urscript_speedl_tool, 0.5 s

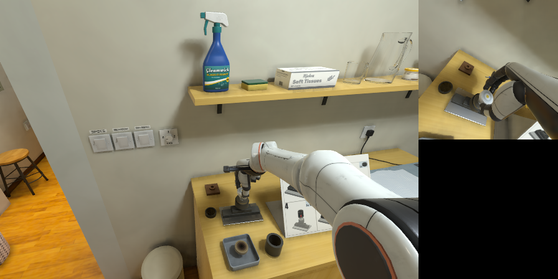R 141 573 608, 0 100 0, -4 0 100, 39, tips 21 36 176, 33 97 177, 9 97 177, -14 60 80, -31 60 73. Base. Camera 1599, 0 48 88, 100 0 0

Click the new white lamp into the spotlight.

speedl(in_tool([0.000, -0.001, 0.005, 0.00, 0.00, 0.00]), a=5)
rq_move(209)
set_thumb([0.000, 0.000, 0.000])
set_index([0.000, 0.000, 0.000])
set_middle([0.000, 0.000, 0.000])
set_ring([0.000, 0.000, 0.000])
set_little([0.000, 0.000, 0.000])
set_base([0.000, 0.000, 0.000])
